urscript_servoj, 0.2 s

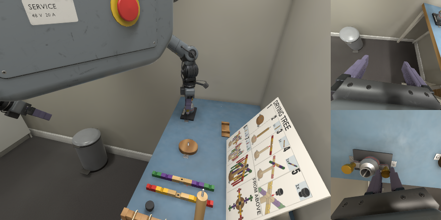R joints 74 17 133 97 54 -19 108, 201 -557 87, 1 0 -100, -75 66 0, 25. L joints 36 33 -48 84 -61 -11 -138, 508 84 180, 13 -62 -77, -94 -33 11, 94. Torso joints 681. Camera -340 95 587, 64 -56 -53, -67 -74 -3
servoj([1.2948, 0.3034, 2.3160, 1.6900, 0.9450, -0.3393, 1.8798]) # right
rq_move(188) # right
servoj([0.6265, 0.5836, -0.8434, 1.4679, -1.0732, -0.1954, -2.4118]) # left
rq_move(0) # left
set_torso([0.681])

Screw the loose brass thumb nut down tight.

servoj([1.2957, 0.3041, 2.3170, 1.6903, 0.9438, -0.3388, 1.8844]) # right
rq_move(157) # right
